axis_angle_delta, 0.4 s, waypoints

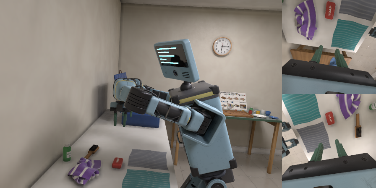R 437 -85 310, 1 14 -99, 100 -4 0, 40. L 444 137 312, 0 13 -99, -100 3 1, 40. Base. Camera 257 1203 662, 7 -98 -16, -99 -8 6

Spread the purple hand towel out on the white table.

right position: 0.0 -0.1 -0.1; rotation: 0.92 -0.39 -0.07 0.7
left position: 0.0 0.0 0.0; rotation: 0.74 -0.66 0.12 0.5
base: 0.1 1.0 0.0
